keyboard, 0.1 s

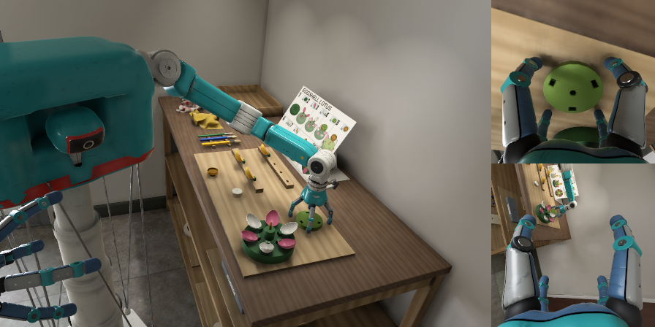R -206 340 322, 63 24 74, 76 -37 -53, 126, tips 0 -73 123, 72 0 123, 0 72 123, -72 0 123. L 272 736 924, 0 100 0, 98 0 -20, 113, tips 0 64 123, 63 0 124, 0 -63 124, -62 0 123. Base. Camera 769, 4 51 86, 100 -8 0

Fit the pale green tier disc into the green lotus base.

L> f2 x6 index -1 0 0 middle 0 1 0 ring 1 0 0
